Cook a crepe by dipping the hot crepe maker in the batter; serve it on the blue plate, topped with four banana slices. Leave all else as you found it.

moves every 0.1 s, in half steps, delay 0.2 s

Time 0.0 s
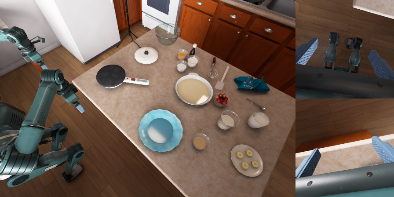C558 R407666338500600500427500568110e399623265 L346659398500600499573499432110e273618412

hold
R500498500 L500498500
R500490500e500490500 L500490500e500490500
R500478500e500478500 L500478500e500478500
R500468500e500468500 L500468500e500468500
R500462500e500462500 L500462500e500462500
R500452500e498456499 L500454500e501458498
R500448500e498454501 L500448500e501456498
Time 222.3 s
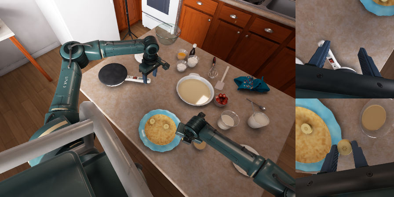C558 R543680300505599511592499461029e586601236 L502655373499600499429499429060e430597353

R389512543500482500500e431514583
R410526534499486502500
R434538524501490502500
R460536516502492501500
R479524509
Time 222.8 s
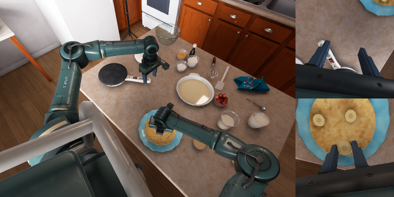C558 R514684311503599511597499475029e569604258 L502655373500600499429499429060e430597353

R491510504
hold
hold
R502500501
hold
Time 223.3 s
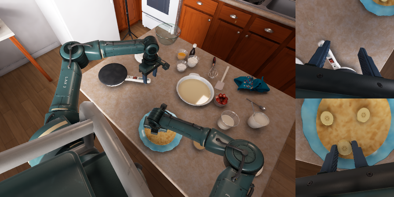C558 R510689313503599512598500478029e564608263 L502655373500600499429499429060e430597353

hold
R500506500
R500514500
R500526500
R500534500
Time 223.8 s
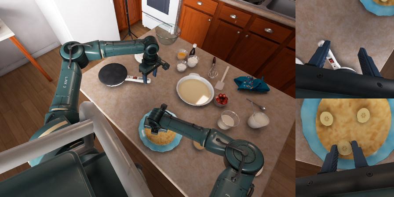C558 R510690313503599512598500478029e564608262 L502655373500600499429499429060e430597353

R500538500
R500536500
R500530500
R500522500
R500514500
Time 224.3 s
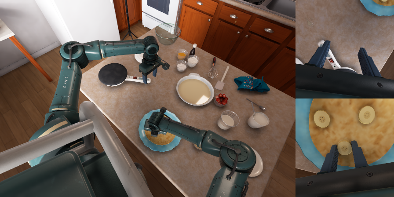C558 R510698313503599512598500478029e564614263 L502655373500600499429499429060e430597353

R500510500500500500511
hold
hold
hold
hold
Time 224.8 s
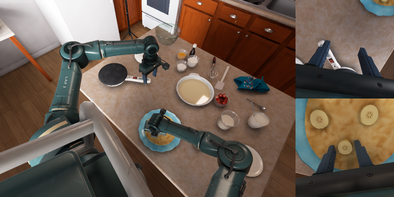C558 R510701313503599512598500478040e563616264 L502655373500600499429499429060e430597353

hold
R500488500e499486502
R500474500
R498452499
R502434499
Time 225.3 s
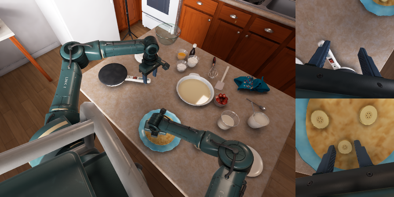C558 R510700313503599512598500478040e563615264 L502655373499600499429499429060e430597353

R514426495500506500500
R532432490500514500500
R560450483500526500500e539462461
R587468477498538501500e551470447
R609486471498548501500e559482435
